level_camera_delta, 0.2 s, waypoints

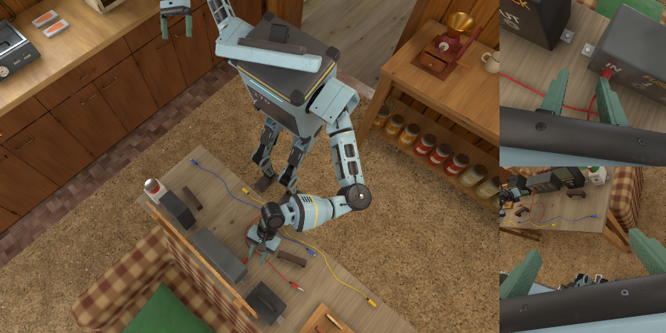R -321 861 1017, -4 66 -75, -88 33 33, 110. L -34 1217 241, -30 79 -53, -87 0 50, 35. Base. Camera 1308, -4 89 46, 100 5 0

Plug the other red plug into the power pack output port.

L518503487500480500504 B500500500
